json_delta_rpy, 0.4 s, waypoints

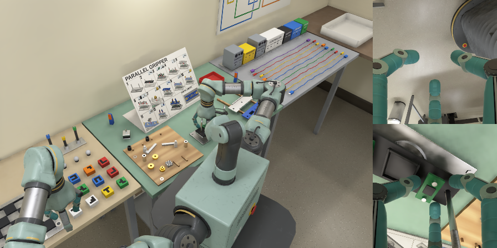R 341 -466 55, 1 -2 -100, 26 96 -1, 45, tips 0 -30 146, 27 15 147, -27 16 147. L 353 321 298, 0 0 -100, 0 -100 0, 50, tips 0 33 147, 29 -16 147, -29 -17 146. Base. Camera -193 565 1130, 39 -63 -67, -84 -55 3

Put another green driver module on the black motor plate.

{"right": {"position": {"x": -1.2, "y": -5.5, "z": 22.0}, "rotation": {"roll": 0.1, "pitch": 0.1, "yaw": 0.0}, "grip": 0.33, "thumb": {"thumb_x": 0.0, "thumb_y": -1.6, "thumb_z": 0.3}, "index": {"index_x": 0.5, "index_y": 0.0, "index_z": 0.3}, "middle": {"middle_x": 0.1, "middle_y": 0.0, "middle_z": 0.1}}, "left": {"position": {"x": -0.1, "y": -0.4, "z": 0.1}, "grip": 0.36, "thumb": {"thumb_x": 0.0, "thumb_y": 0.2, "thumb_z": 0.1}, "index": {"index_x": 0.4, "index_y": -0.1, "index_z": 0.1}, "middle": {"middle_x": -0.1, "middle_y": -0.1, "middle_z": -0.2}}, "base": {"forward": 0.0, "left": -0.1, "turn_left": 0.0}}
